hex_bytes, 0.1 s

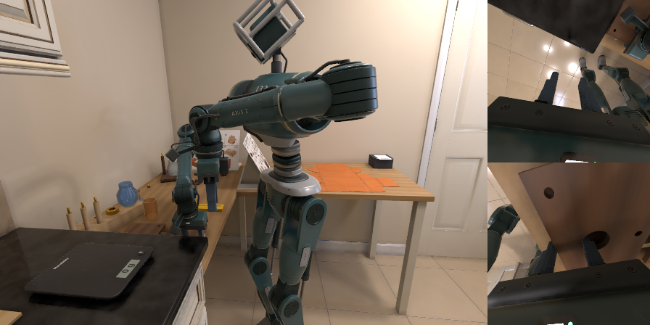R -195 511 788, 3 96 27, -100 0 9, 44. L -86 265 570, 1 100 0, -5 0 100, 37. Base. Camera 536, -1 28 96, 100 3 0

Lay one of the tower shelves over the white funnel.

7D780176C800800800B14800800800800800800AA3800800800
